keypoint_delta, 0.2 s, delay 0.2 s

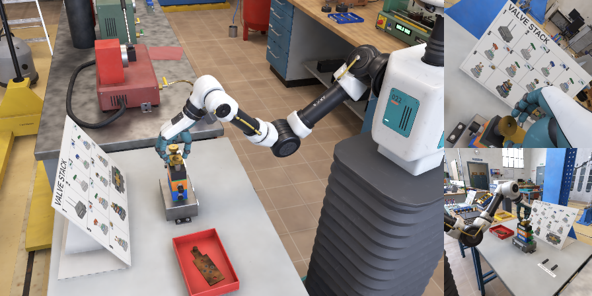R -124 697 944, 0 100 0, -96 0 -26, 36, tips 15 21 124, 24 72 125, 6 72 125, -10 41 64, -22 39 57. Base. Camera 1725, 1 58 82, 100 -2 0

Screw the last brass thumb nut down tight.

R502500461496500499504500501t500500500i500500500m500500500r500500502l500500502 B500500499
